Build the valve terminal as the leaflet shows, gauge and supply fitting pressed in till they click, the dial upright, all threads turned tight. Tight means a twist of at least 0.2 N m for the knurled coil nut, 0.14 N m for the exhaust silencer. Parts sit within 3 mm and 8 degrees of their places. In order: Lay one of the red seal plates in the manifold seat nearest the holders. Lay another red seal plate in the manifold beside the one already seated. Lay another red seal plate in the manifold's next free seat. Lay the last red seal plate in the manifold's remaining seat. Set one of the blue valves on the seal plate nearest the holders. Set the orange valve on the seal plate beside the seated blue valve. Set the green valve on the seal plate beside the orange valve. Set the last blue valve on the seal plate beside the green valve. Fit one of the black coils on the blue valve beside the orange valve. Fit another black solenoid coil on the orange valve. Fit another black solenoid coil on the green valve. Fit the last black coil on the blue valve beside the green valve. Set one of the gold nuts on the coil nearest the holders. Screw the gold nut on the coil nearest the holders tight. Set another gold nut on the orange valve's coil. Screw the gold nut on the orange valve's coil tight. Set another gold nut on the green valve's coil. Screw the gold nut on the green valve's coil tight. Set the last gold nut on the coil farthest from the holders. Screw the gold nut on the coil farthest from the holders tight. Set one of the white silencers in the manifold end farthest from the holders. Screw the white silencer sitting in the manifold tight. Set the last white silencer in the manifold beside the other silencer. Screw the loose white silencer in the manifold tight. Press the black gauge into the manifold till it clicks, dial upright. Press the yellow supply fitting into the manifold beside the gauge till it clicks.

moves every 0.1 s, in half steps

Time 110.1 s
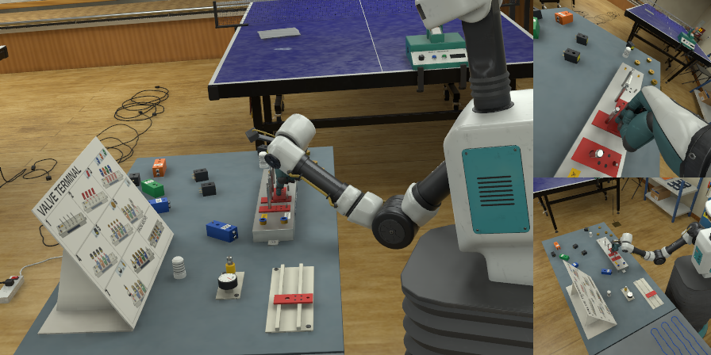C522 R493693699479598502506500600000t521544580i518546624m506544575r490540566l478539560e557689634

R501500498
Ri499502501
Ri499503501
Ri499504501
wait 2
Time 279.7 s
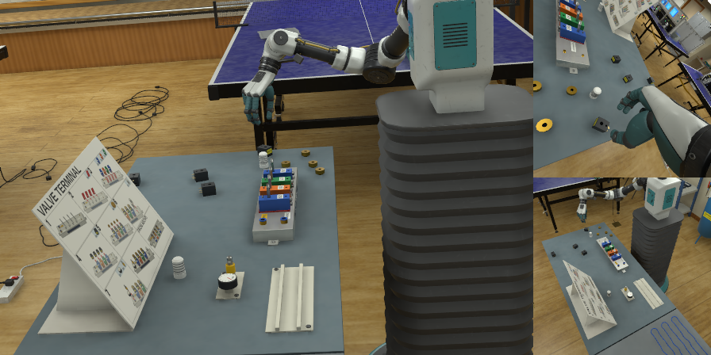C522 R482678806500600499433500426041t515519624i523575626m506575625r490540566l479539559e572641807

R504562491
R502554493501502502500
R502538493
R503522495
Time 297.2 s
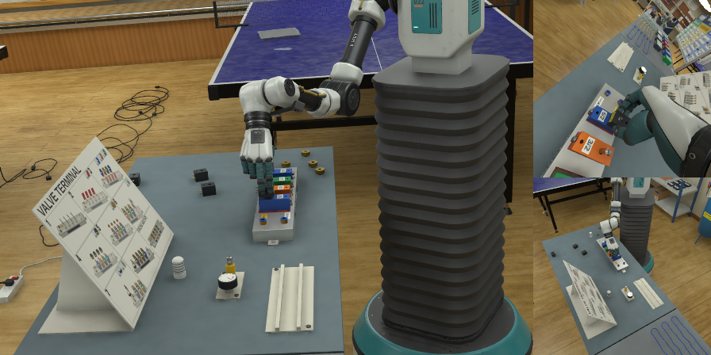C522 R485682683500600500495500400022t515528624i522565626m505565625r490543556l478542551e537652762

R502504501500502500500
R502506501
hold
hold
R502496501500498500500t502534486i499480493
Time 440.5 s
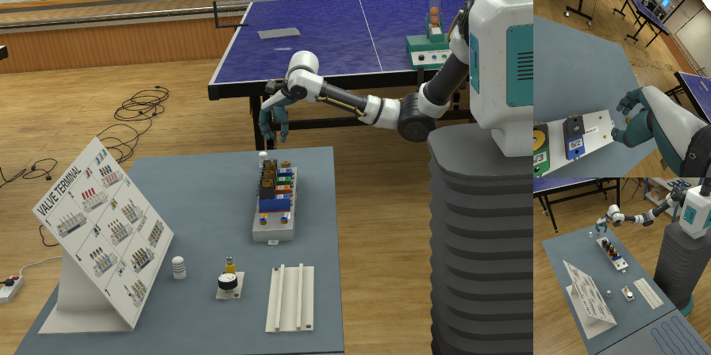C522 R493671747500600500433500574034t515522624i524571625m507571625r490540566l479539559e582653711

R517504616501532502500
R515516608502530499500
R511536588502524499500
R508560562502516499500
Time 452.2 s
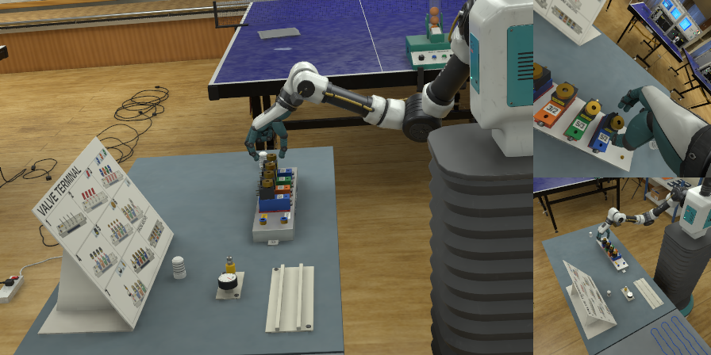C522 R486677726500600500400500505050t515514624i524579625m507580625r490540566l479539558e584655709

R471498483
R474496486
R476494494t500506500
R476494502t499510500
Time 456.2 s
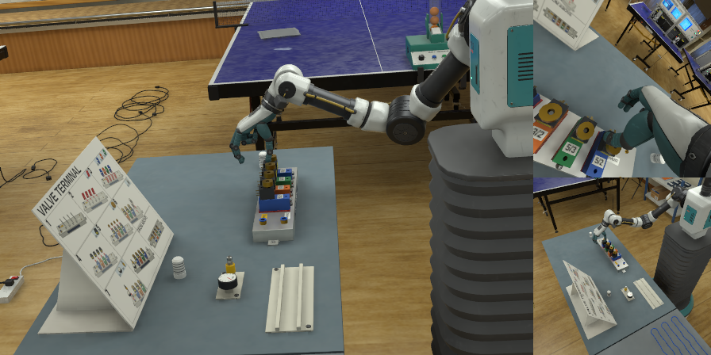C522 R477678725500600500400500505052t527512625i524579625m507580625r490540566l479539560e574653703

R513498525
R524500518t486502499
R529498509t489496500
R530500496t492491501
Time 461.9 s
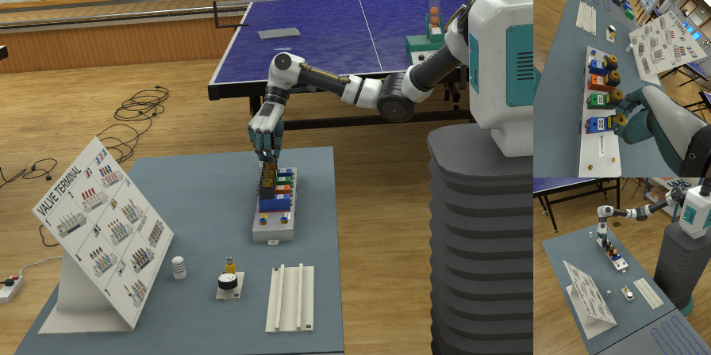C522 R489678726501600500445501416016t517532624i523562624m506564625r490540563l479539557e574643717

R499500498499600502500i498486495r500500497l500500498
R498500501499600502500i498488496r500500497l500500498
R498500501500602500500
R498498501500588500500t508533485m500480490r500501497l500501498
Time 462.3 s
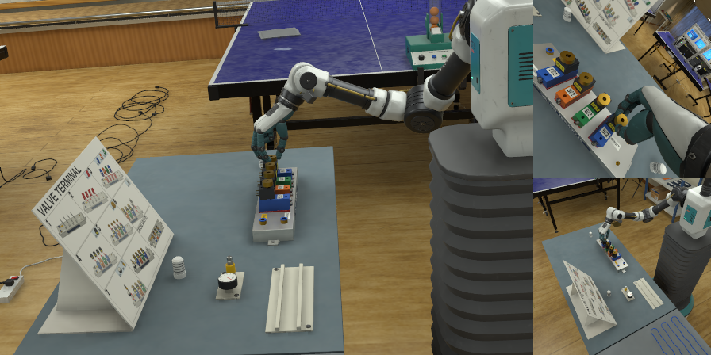C522 R489678724500600500402500482015t510532623i523559624m506565626r490540559l479540554e587652715

R499498502501552502500
Rt513533485i498491496m498478489l500501498
hold
Rt515533485i498492497r499501499
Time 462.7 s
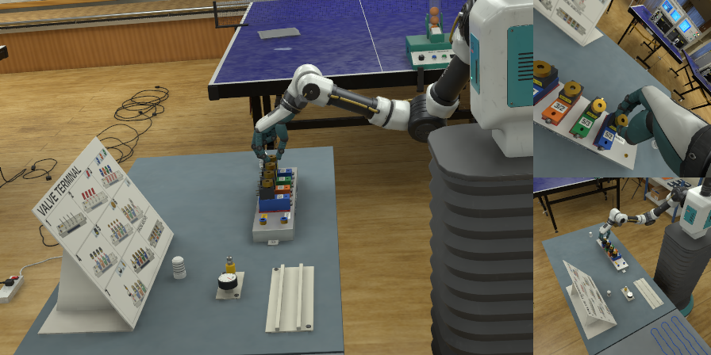C522 R489678724499600500400499504015t508532623i523558624m503565625r490541557l478541552e588656711

R499498504502514499500
R499498502501542498500i498489496m503481491r500501499l500501499
R499498502499554498500
R499498502500536500500t514532485i497488495r500502499
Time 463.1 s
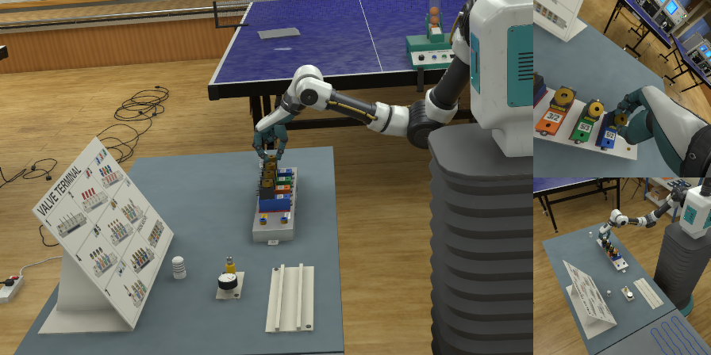C522 R489678725500600499403500526014t508533623i525559624m503564625r490542556l478542551e586658705

R501498502
Rt517533485m501480490
hold
R501498502502514499500
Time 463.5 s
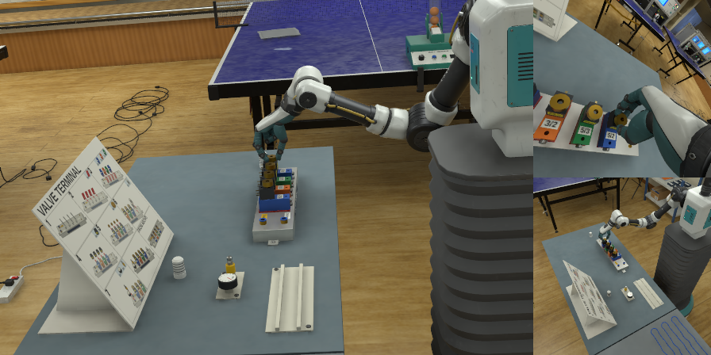C522 R489678725499600499405500531014t508533623i525558624m504564625r490543555l478542551e585659704

R501498502502544499500t518533484i496488495
R501498502502556499500
R501498502502536499500
Rt519533484m501479490
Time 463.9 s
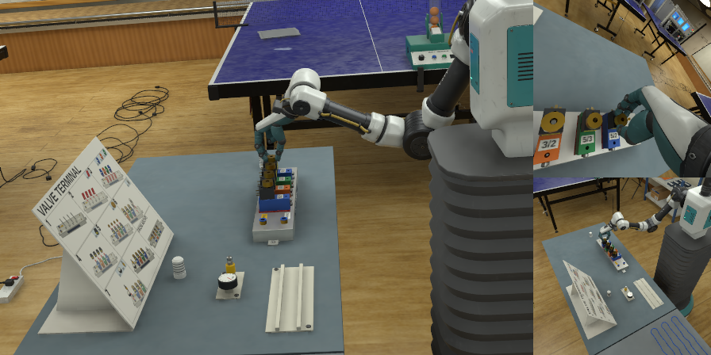C522 R489678724499600500416499555014t508533623i525558624m504565625r490543555l478542551e582661696

R503498503500506500500
Rt520534484
hold
R502498501501510498500t521534484i496487495
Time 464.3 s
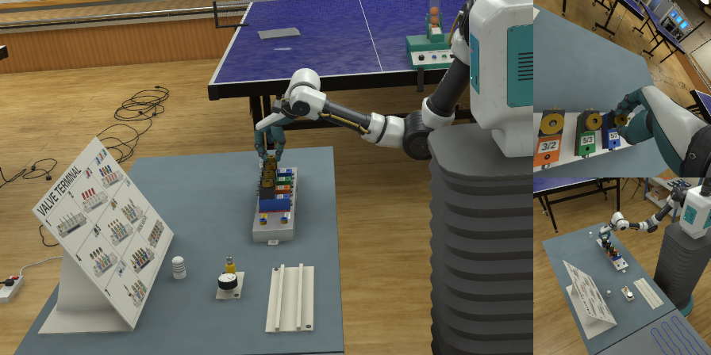C522 R489678724499600500417499556014t508532623i525559624m505565625r490543555l478542551e582661695

R502498501501528498500
R503498503500536500500
R502498501500526500500
R505498505t509529486m500477489
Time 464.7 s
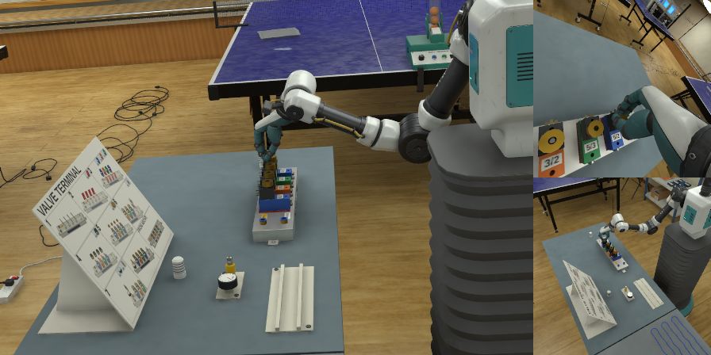C522 R488678724499600500427499568000t527545619i523556623m505564625r490543555l478542551e578661691

Rt491514493i498488495m500481492
hold
Rt492509496i499488496m498486494r500500501
Rt490496502i500497499m499494497r500498504l501498502
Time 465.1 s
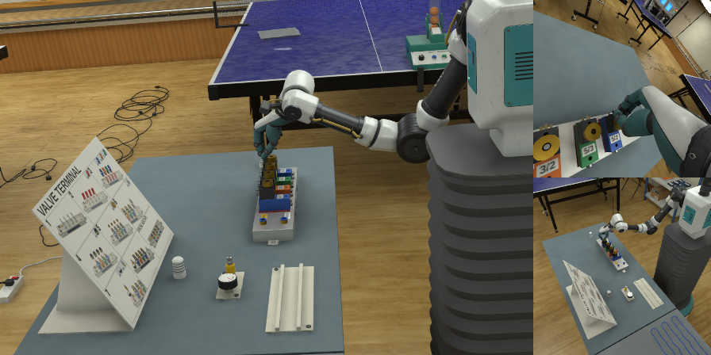C522 R487678726499600500429499570000t529554616i523557624m507559624r490543556l478542551e578661691

Rt489478507i501508501m500506500r500496505l501498506
Rt488469508i501513502m500511501r500498508
Rt486465508i501512501m500511500r500499506l500499504
Rt484463506r500500504
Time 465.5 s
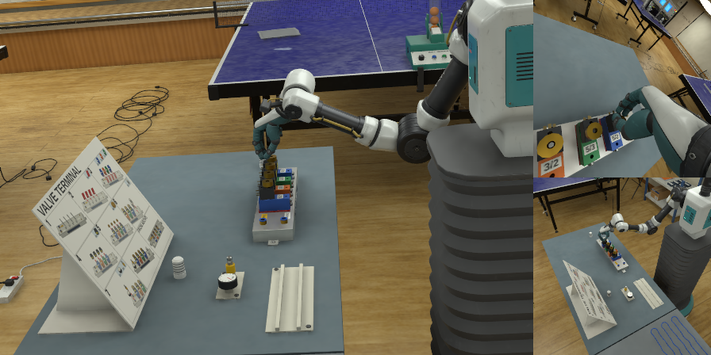C522 R488677725499600500429499571017t524538621i524569626m507570625r490540564l479540557e578661691

Rt484470502m500502500r500500502l500500502
Rt496494500l500500502
R498492499t502506500m500499500r500500501
R499480496t504510500
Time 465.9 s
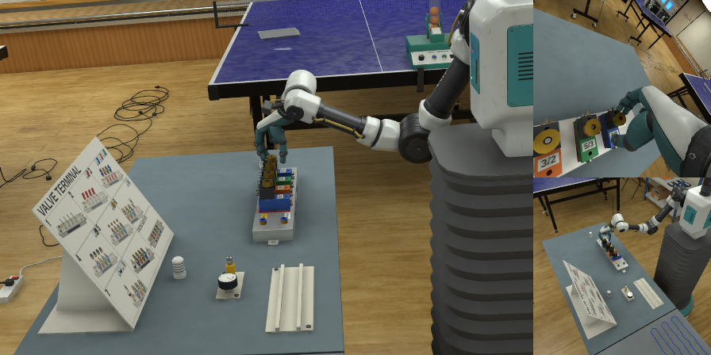C522 R489678725500600500429500571041t512515624i524571625m507572625r490540566l478539559e578661691

R500468506500498500500t503507500l501500501
R497458536500496500500
R492458569500492500500
R486476593500490500500
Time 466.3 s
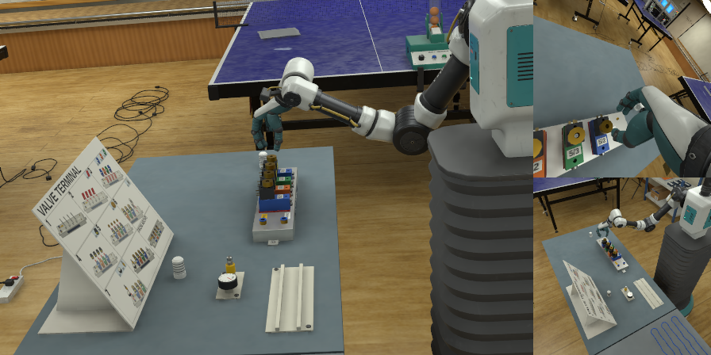C522 R488671733500600500427500568034t515522624i524571625m507572625r490540566l479539560e576657699

R484490608500488500500
R483496612500488500500
R482496610502488501500
R484498610502488501500
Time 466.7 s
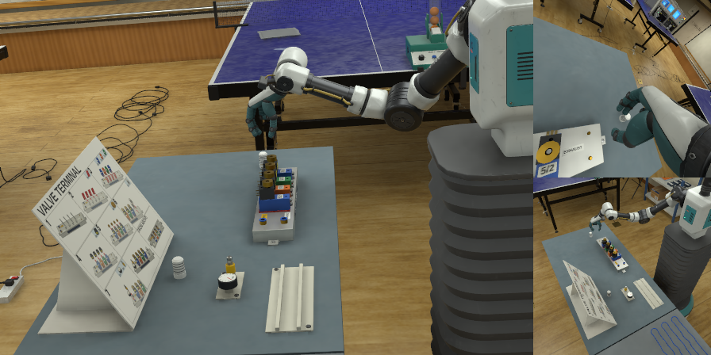C522 R484671757501600500421501561034t515522624i524571625m507572625r490540566l479539560e574646714

R484506604501488502500
R487528590501490502500
R490548569502492501500
R494556541502494501500
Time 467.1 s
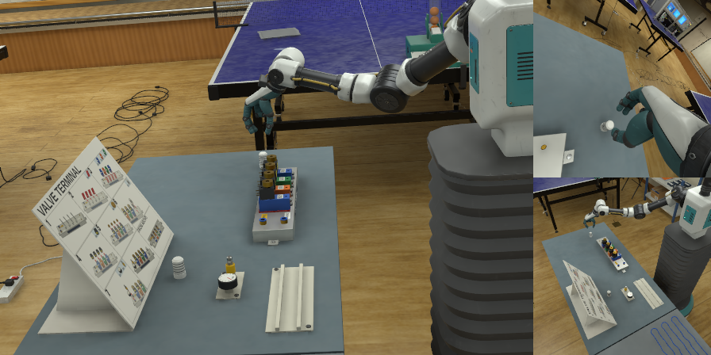C522 R481675776500600499417501556034t515522624i524571625m507572625r490540566l479539560e567636719

R498552517
R501538502
R501520496
hold
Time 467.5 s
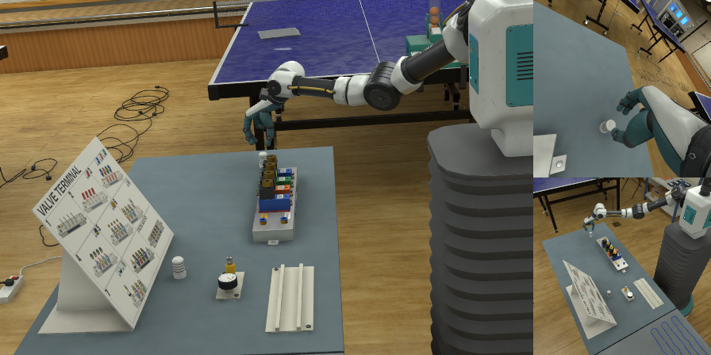C522 R480685780500600500416500554034t515522624i524571625m507572625r490540566l479539560e564634717

hold
hold
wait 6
R504494499
hold
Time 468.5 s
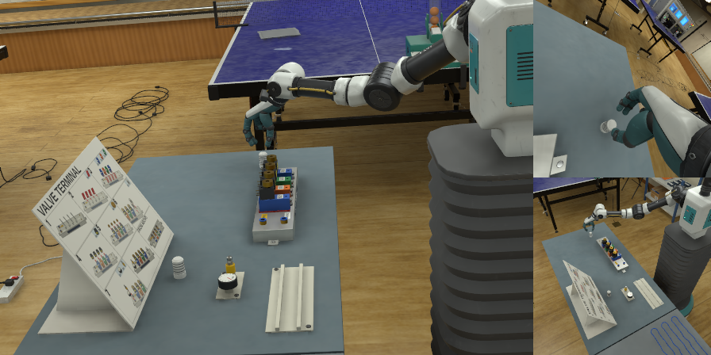C522 R480686780500600500416500554034t515522624i524571625m507572625r490540566l479539560e564635717

R504494499
hold
hold
R505502497t500498500i500502500m500502500
R507508496
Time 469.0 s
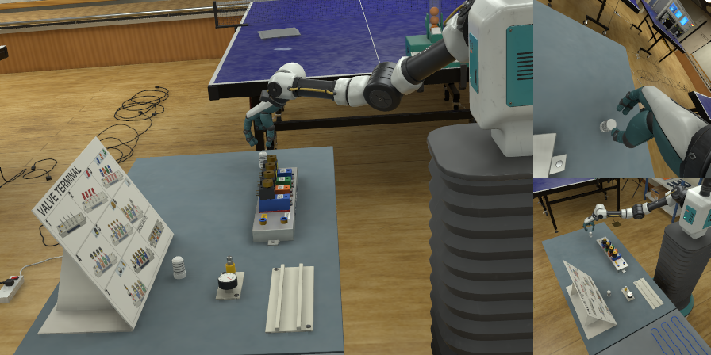C522 R481687780500600500416500554036t515521624i524572625m507573625r490540566l479539560e564635717

R507520496
R507526496
R505526497
R505524497
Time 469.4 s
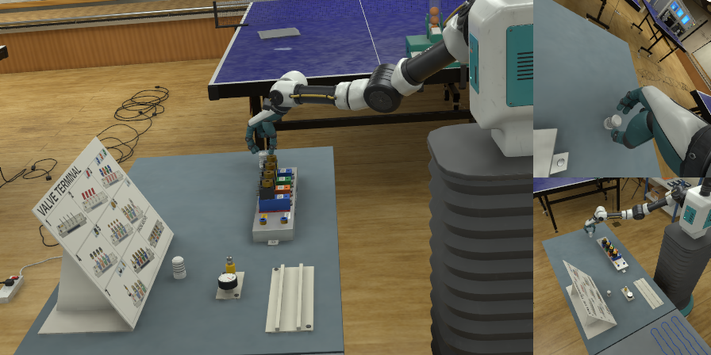C522 R482693780500600500416500554038t515520624i524573625m507574625r490540566l479539560e564636716

R503516495
R503508495
hold
R503496497
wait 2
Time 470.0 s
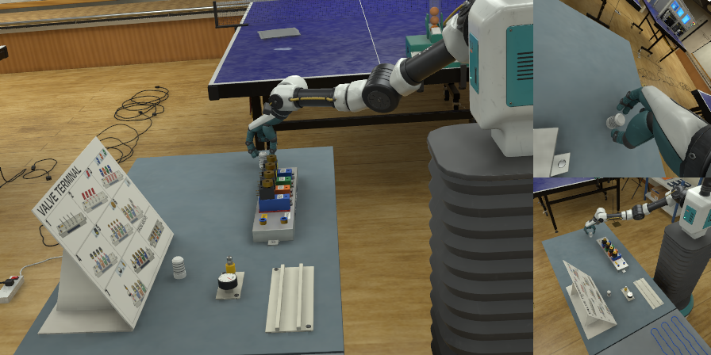C522 R482695780500600500416500554038t515520624i524573625m507574625r490540566l479539560e563635715

Rt500512500i500489500m500488500
hold
Rt500511500i499488500m500488500
Rt500506500i499495500
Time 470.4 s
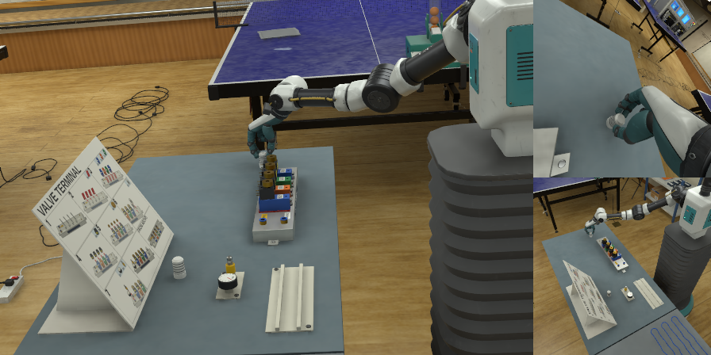C522 R482695780500600500416500554020t515529625i524564626m507563626r490540566l479539560e563635715

Rt501503499i499499499m500498499
Rt502511496i499497498m499496497r500500498l500500498
Rt502517494i499493497m499493496r500500497
Rl500500497
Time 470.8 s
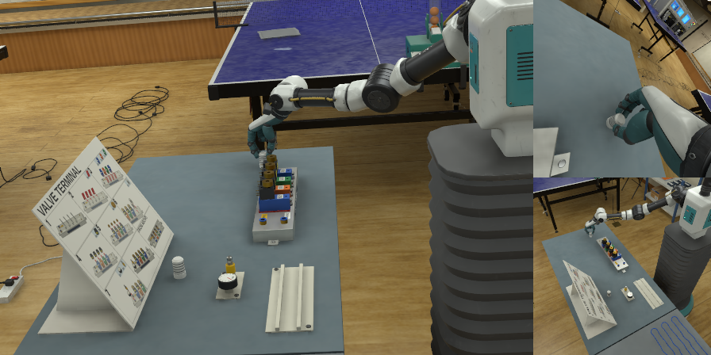C522 R482695780500600500416500554018t515530624i524564625m506563625r490540565l479540559e563635715

R503488497t501516495i499491498m500492497r500500497
R503476497r500500497l501500498
R503454497r500500497l501501498
R503430497r500500497l501501498
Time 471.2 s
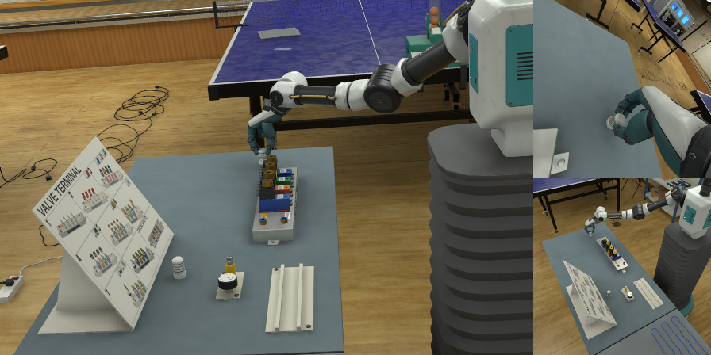C522 R482691780500600500416500554017t515530624i524563626m506563625r490540561l479540555e564636717

R506410492500494500500l500500498
R511402487500482500500r500501497l500500498
R516408475500466500500
R523426461500446500500l500501498
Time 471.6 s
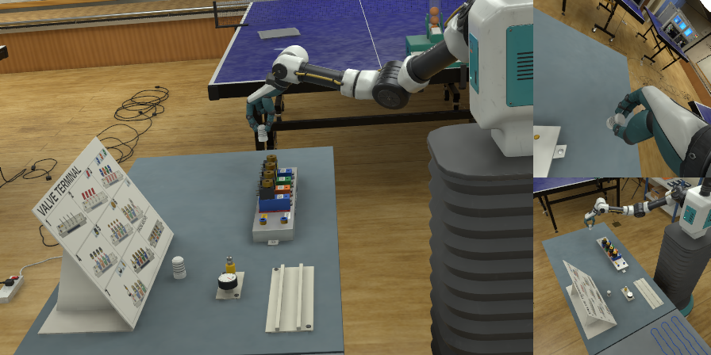C522 R483672778500600501410500543017t515530624i524563626m506563625r490540558l479540553e571635723

R528444451500432500500
R530462449500428500500t501515495r499501499
R529476447498426499500
R529486447498426499500
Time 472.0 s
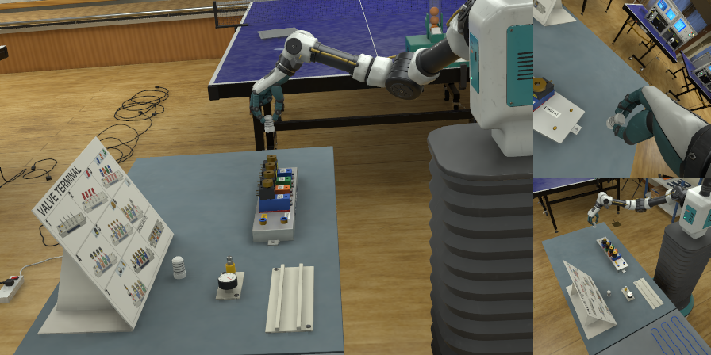C522 R489664767500600501400501492017t515530624i524563626m506563625r490541557l479541552e579632730

R527490447498428501500r500501499l500501499
R528496449498428501500
R528496449500428500500
R529498447500426500500
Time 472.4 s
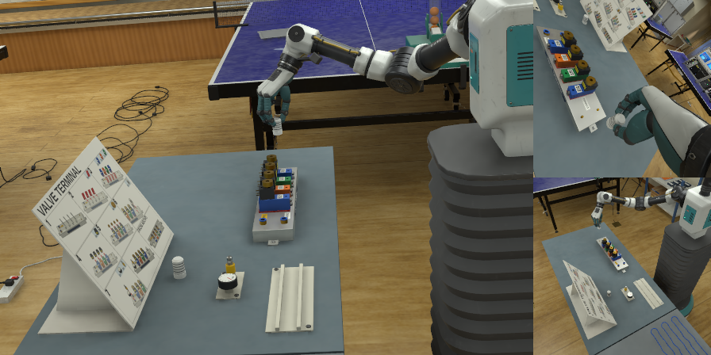C522 R494664756500600501418501442017t515530624i524563626m506563625r490542556l478542551e579629732

R529500447498428501500
R529504447498428501500
R522522457498442501500
R512552476500468500500
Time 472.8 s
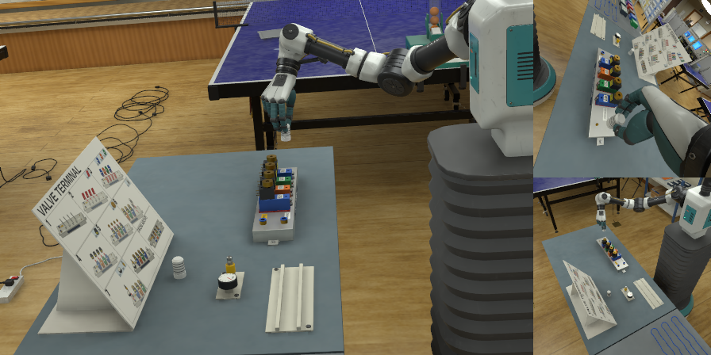C522 R499665747500600500453500412017t515530624i524563626m506563625r490542556l478542551e574630728

R506570490499488498500
R505570495
R501552498
R503532497
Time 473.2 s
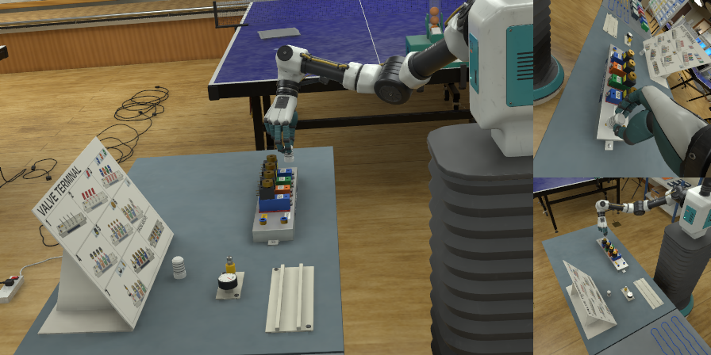C522 R500681745501600500461500408017t515530624i524563626m506563625r490542556l478542551e571633724

R501514498
hold
hold
R503496497
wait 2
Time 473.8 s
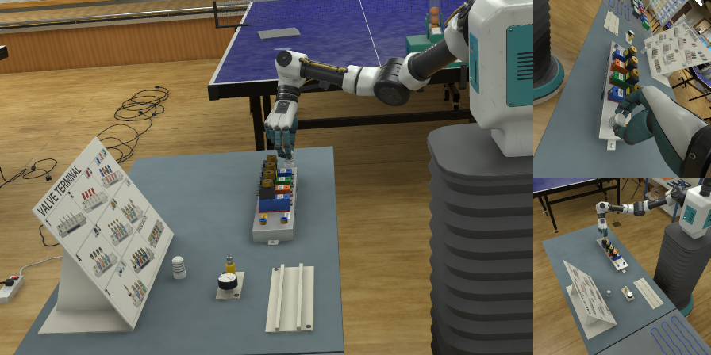C522 R500683745500600500461500408017t515530624i524563626m506563625r490542556l478542551e571634724

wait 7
R501500496
R499504496501500502500
R499506496
R501506498
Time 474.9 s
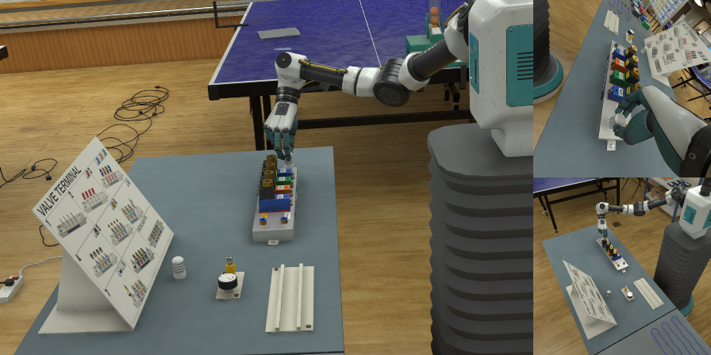C522 R500685745500600500461500408017t515530624i524563626m506563625r490542556l478542551e571634723

R501504498
R503504497
R503506497
R503508497500506500500
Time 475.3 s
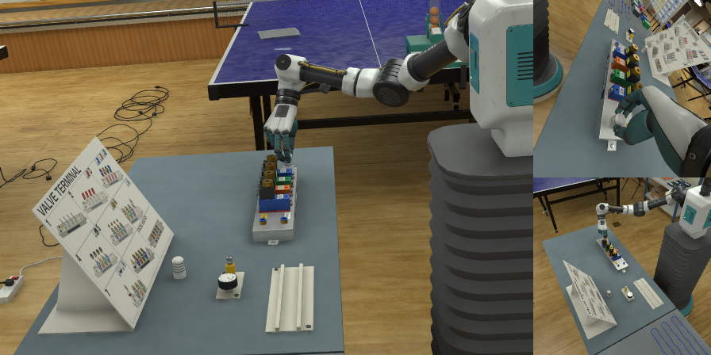C522 R499686745499600500461500408017t514530624i524563625m506563625r490542556l478542551e570634723

R504508499500534500500
R506508500499566498500
R508506500499580498500
R507506496498582501500
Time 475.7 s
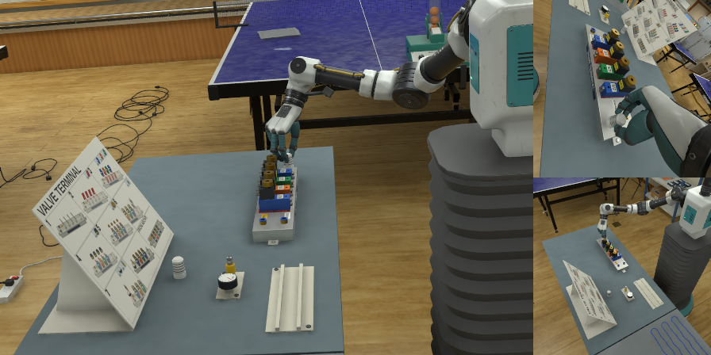C522 R500686745500600501428501430017t513530623i524562625m506563625r490542556l478542551e585639728

R505504497498582501500
R502498499498584501500t501514496i498491496r500501500
R502498499498584501500
R504498499501578502500
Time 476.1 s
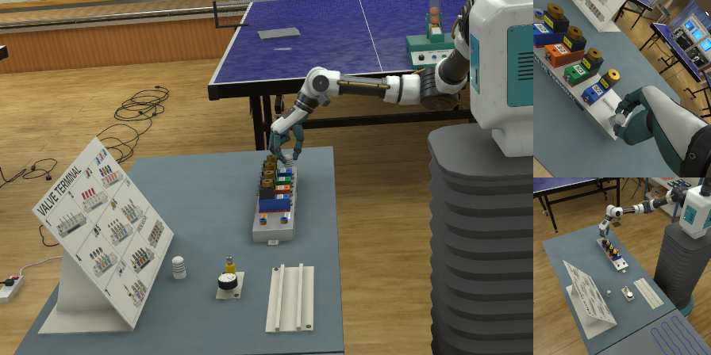C522 R500687745500600499401500484017t514531623i524563625m506563625r490543556l478542551e600643729

R502494499501548502500
R502490499
R502488499
R502490499502500499500
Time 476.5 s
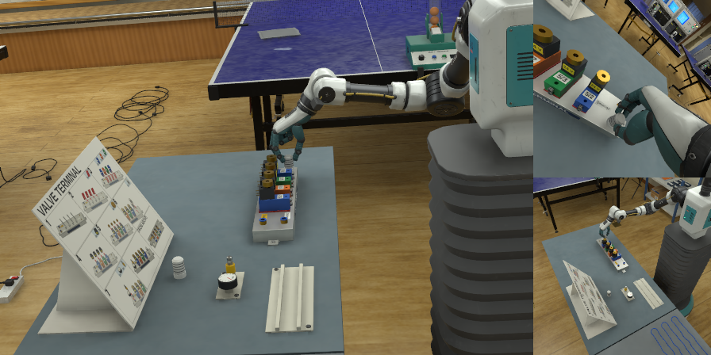C522 R500687745500600499400500505017t514531623i525563625m506563625r490543556l478542551e603645728

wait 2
Rt501510497i498493498m500494497
Rt500503499i499497499m500498499
Rt500499500i500501500m500501500
Rt500497500i500503500m500503500
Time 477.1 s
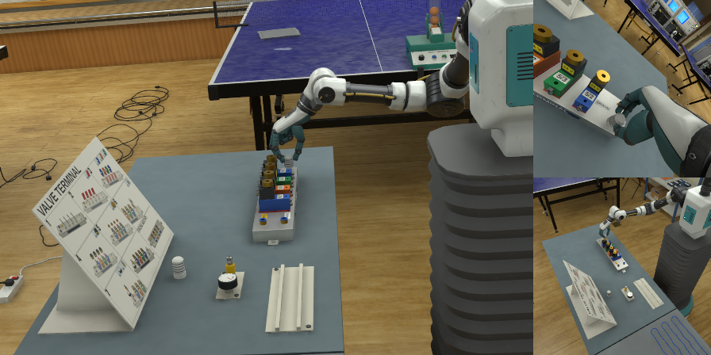C522 R500687745500600500400500506019t514530623i524564625m507564625r490543556l478542551e602646727

Rt500495500i500505500m500505500
Rt500484501i500515500m500515500r500499502l500498504
Rt501487501i499514500r500498506l500499503
Ri499509500r500499504l501498506
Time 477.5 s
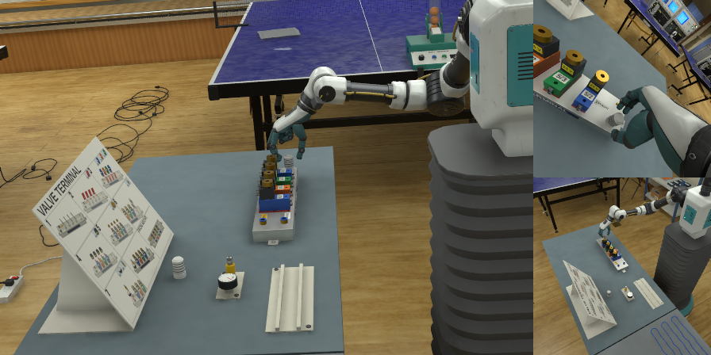C522 R500686745500600500400500506045t514517624i524578625m507577626r490542558l478541553e602645728

Ri499502500r500499503l500500503
Ri500499500r500500502l500500503
R499496498t500499500l500500502
R491496496r500500502
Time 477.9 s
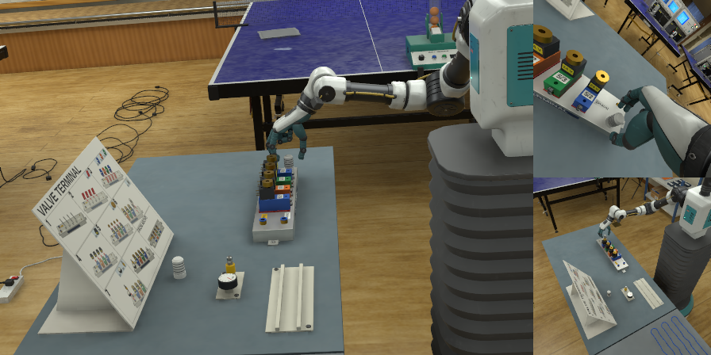C522 R500686745500600500400500506050t515515624i524579625m507580625r490541562l478540557e602645728

R482498495r500500502
R472498489r500500502l500500501
R467496484r500500502
R471496485
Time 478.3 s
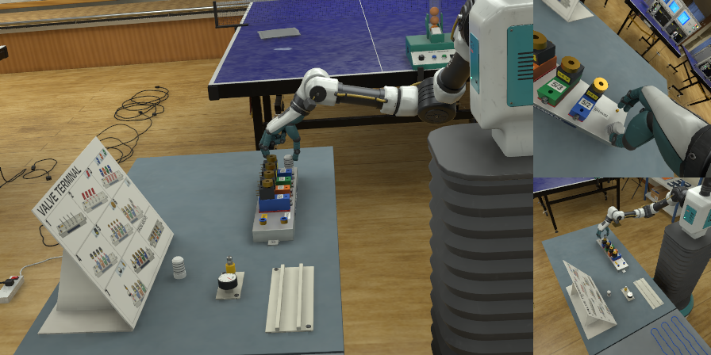C522 R495686743500600500400500506054t514510625i524579625m507580625r490541565l478540559e595649723

R477496490501500502500r500499501l501499501
R477496498t502509500r500499501
R476496504t501513500
R478496512t498516500
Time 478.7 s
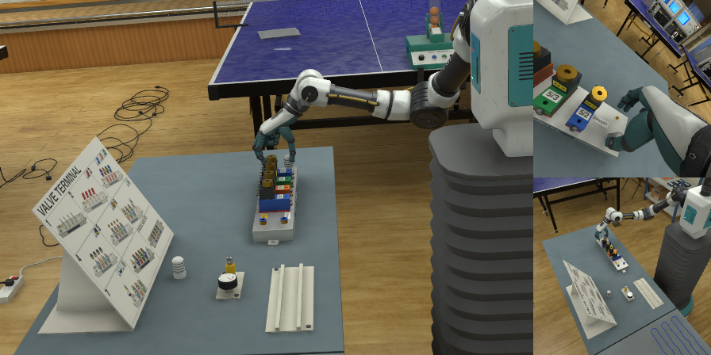C522 R491686742500600499400500506061t519503624i524579625m507580625r490540566l479539560e590650719

R486496518t494518499
R498496523t490516499
R509498525t488510498
R517498518t490502499
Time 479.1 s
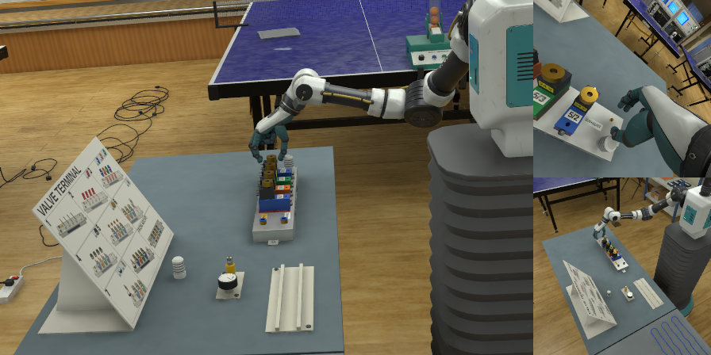C522 R489686746500600500400500506040t516525623i524579625m507580625r490540566l479539560e588649720

R523498508t494497500
R524496498t497494501
R522496490t500492501
R518496483t503490501
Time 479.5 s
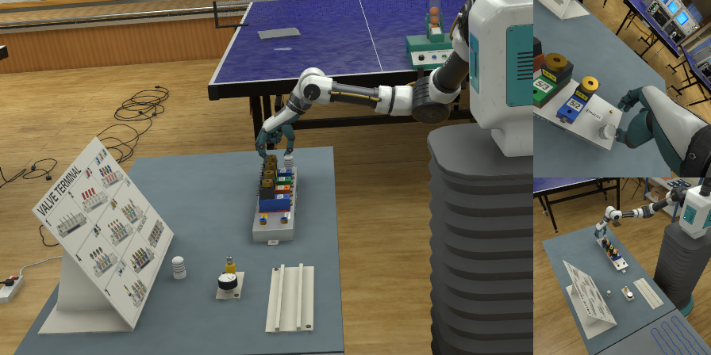C522 R493686747499600500400499505040t507524623i524579625m507580625r490540566l479539560e593648723

R513498478t506488502
R504496476t509489502
R493496475t512494502
R485496481t511499501
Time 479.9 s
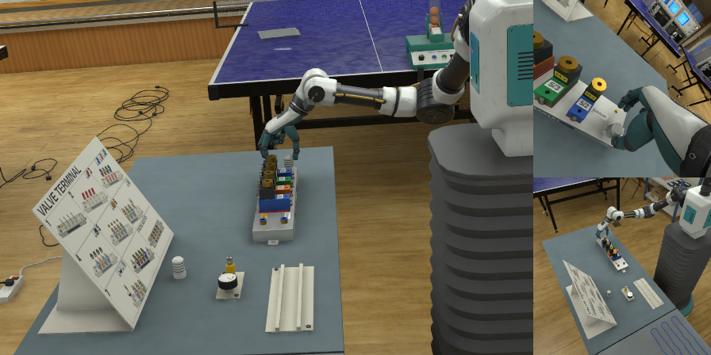C522 R494686744500600500400500505057t511508624i524579625m507580625r490540566l479539560e595649722

R478496489t509503500
R477496498t505506500
R478496504t501509500
R482496511t498510500
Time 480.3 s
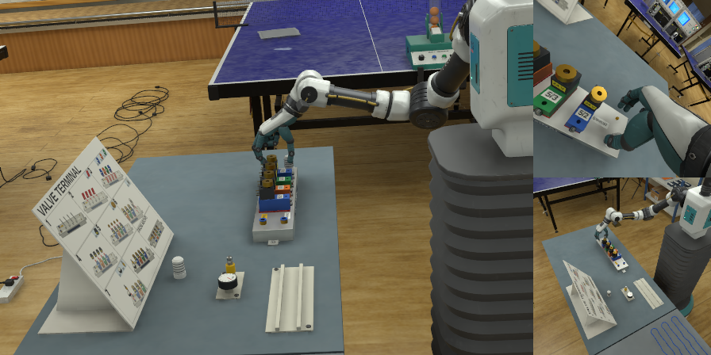C522 R490686743500600500400500506058t523507625i524579625m507580625r490540566l479539560e590650719

R488496518t494511500
R497496521t492510499
R508498523t490506499
R517498518t488501500
